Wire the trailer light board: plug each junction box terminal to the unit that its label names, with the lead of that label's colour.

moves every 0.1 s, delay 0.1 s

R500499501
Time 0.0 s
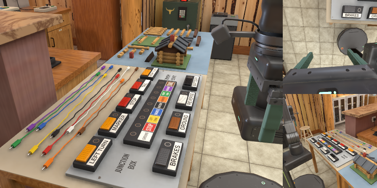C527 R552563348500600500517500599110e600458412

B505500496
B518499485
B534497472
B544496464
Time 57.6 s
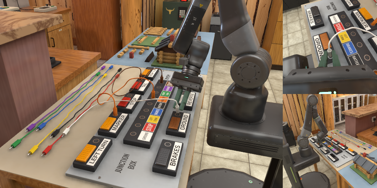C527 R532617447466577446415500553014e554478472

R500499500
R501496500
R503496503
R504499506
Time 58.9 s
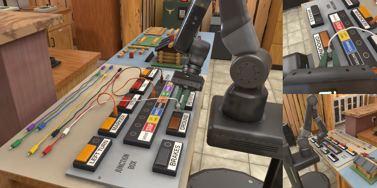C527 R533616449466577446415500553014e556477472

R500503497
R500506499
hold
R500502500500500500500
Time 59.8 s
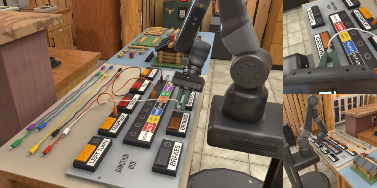C527 R533617448465576445415499553014e552479475

R501516501
R502512501
R502508502
R502502503
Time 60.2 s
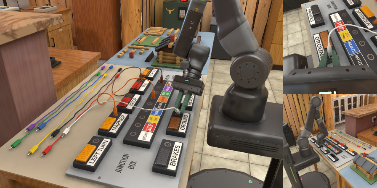C527 R533621447465575444415500553012e548482478

R502497503
hold
hold
hold
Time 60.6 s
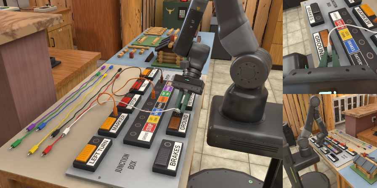C527 R534620448466577446415500553012e550481476

hold
hold
hold
R500500500
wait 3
R499494501501500499500
R497488503503500498500
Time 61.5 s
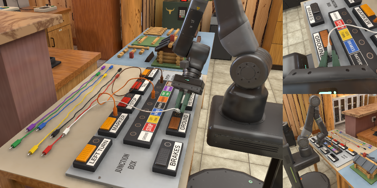C527 R533620448466577446415500553012e552479474

R495487506507500496500
R493489510511500493500
R491492512513500491500
R490494512514500491500
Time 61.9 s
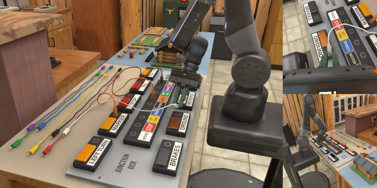C527 R531615451473585456415500553012e564473460

R489496512514500492500
R490497512514500492500
R490498513514501491500
R489499513514501491500
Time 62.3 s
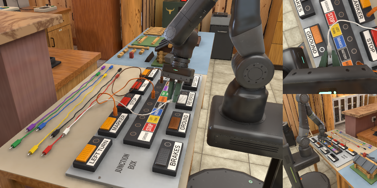C527 R527613456483595472415500552012e568471454

R489501512514500492500
R490502512514500492500
R491505511513501491500
R491508510513501492500
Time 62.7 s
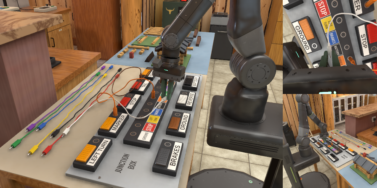C527 R521613462497600495415500552012e561473449

R493512509511500494500
R495515507507500496500
R497515504503500498500
R499511502
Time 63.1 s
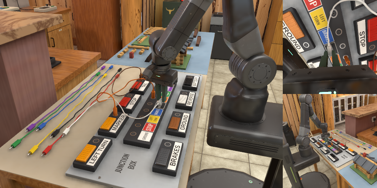C527 R518619465506599509415500553012e550477447

R501506500
R501502500500500500510
R501500500500500500509
hold
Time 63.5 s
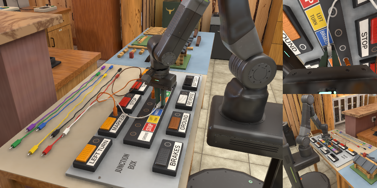C527 R518621465506599509415500553012e548478446

hold
hold
hold
hold
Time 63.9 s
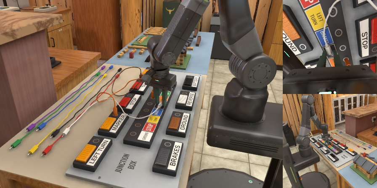C527 R518621465506599509415500553021e548478446

hold
hold
R500500499506498497500
R500499499513496495500
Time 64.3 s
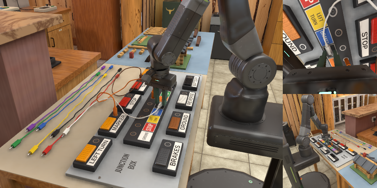C527 R518621465506599510415500552021e547479445

R500499498516496494500
R500499498515496493500
R500499499515496493500
R500499499515496493500
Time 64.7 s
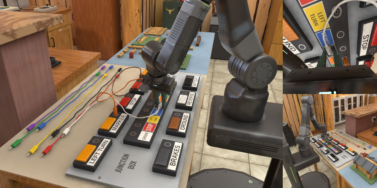C527 R518621465513594530412497547021e543481439

R499499499515496493500
R499499499515496492500
R500500498515497492500
R500500498515497492500
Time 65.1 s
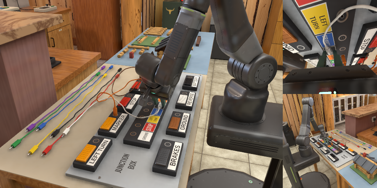C527 R518621464521583552409497541021e536486430

R500499498514496492500
R500499498513497492500
R501500499508499495500
hold
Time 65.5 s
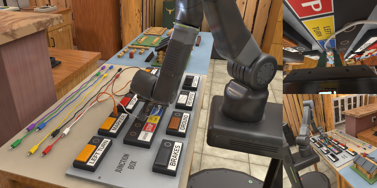C527 R517620463527567570407499536021e529495420

hold
hold
hold
R501500501
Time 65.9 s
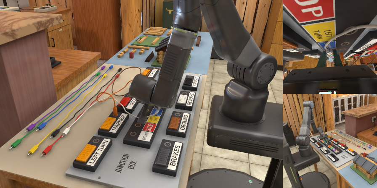C527 R517621463527565571407500536021e528496419

R502500502
hold
hold
hold
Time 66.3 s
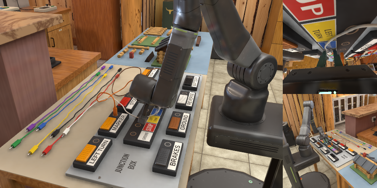C527 R518621463527565571407500536021e528496419

hold
R501501499501493500500
R502502498501488500500
R502502498500492500500
hold
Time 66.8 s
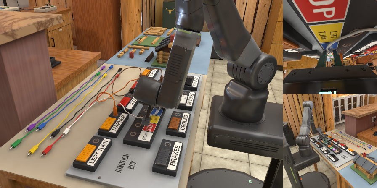C527 R518621463521564574404500527021e528496417

hold
hold
R501499501500500500479
hold
hold
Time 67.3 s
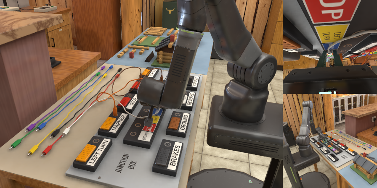C527 R518621463520564574403500526021e529496417

R501500500
hold
hold
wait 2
R501491500497500502500
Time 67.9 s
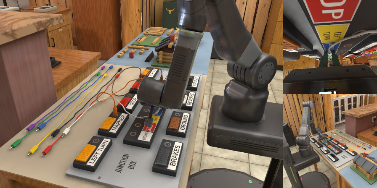C527 R518621462520564574403500526012e529496417

R502482498494500504500
R504478497488500507500
R505480496482501510500
R506483495480502511500
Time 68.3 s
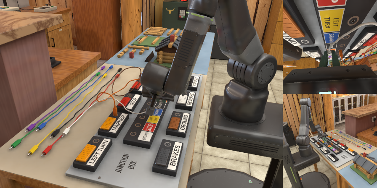C527 R519613461513578562404495527012e544483426

R507485493480501511500
R507487492479501511500
R508489492479502510500
R508491492479503510500
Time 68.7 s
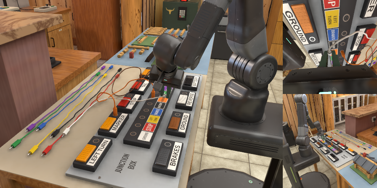C527 R522608458500594534406489531012e566472439

R508492492479502510500
R510493492479502509500
R510495492478502508500
R509497493478502507500
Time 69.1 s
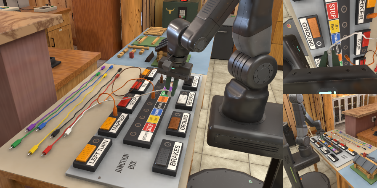C527 R526605454489599507408487538012e579469446

R509499493478502507500
R509501492478502507500
R509503492478502507500
R507506494478502507500
